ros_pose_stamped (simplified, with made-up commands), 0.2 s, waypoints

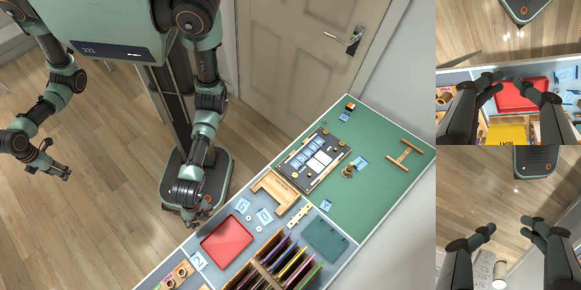R 382 -282 202, 0 0 -100, 0 100 0, 41, tips 0 -30 145, 12 28 147, -12 28 147. L 406 242 92, 5 3 -100, -71 70 -1, 15, tips 0 17 145, 12 -16 146, -12 -16 147. Base. Camera 621 457 1069, -46 -20 -87, -23 97 -10
right_pose: {position: {x: 0.3816, y: -0.2821, z: 0.2016}, orientation: {x: 0.000, y: -1.000, z: -0.001, w: 0.001}}
right_gripper: {position: 0.0407}
right_thumb: {thumb_x: 0.0000, thumb_y: -0.0295, thumb_z: 0.1455}
right_index: {index_x: 0.0115, index_y: 0.0283, index_z: 0.1466}
right_middle: {middle_x: -0.0115, middle_y: 0.0283, middle_z: 0.1466}
left_pose: {position: {x: 0.4057, y: 0.2417, z: 0.0925}, orientation: {x: -0.387, y: 0.921, z: 0.006, w: 0.027}}
left_gripper: {position: 0.0153}
left_thumb: {thumb_x: 0.0000, thumb_y: 0.0167, thumb_z: 0.1452}
left_index: {index_x: 0.0115, index_y: -0.0157, index_z: 0.1465}
left_middle: {middle_x: -0.0115, middle_y: -0.0159, middle_z: 0.1467}
base: {forward: 0.0000, left: 0.0000, turn_left: 0.000}

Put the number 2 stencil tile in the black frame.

right_pose: {position: {x: 0.3808, y: -0.2805, z: 0.2023}, orientation: {x: 0.000, y: -1.000, z: 0.001, w: 0.001}}
right_gripper: {position: 0.0415}
right_index: {index_x: 0.0115, index_y: 0.0285, index_z: 0.1470}
right_middle: {middle_x: -0.0115, middle_y: 0.0285, middle_z: 0.1470}
left_pose: {position: {x: 0.4173, y: 0.2415, z: 0.0878}, orientation: {x: -0.326, y: 0.945, z: 0.006, w: 0.023}}
left_thumb: {thumb_x: 0.0000, thumb_y: 0.0168, thumb_z: 0.1452}
left_index: {index_x: 0.0115, index_y: -0.0162, index_z: 0.1465}
left_middle: {middle_x: -0.0115, middle_y: -0.0165, middle_z: 0.1467}
base: {forward: -0.0001, left: 0.0003, turn_left: 0.000}
